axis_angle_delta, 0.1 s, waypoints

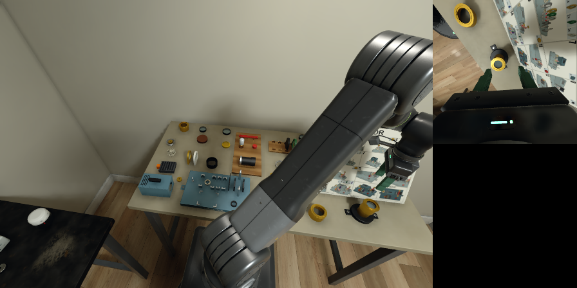R 396 -482 185, -1 -2 -100, 94 -34 0, 59. Base. Camera -88 11 751, 70 12 -70, 17 -99 0

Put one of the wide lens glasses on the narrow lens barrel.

position: 2.9 1.3 4.1; rotation: -0.08 0.07 0.99 6.5
base: 0.0 0.1 0.0
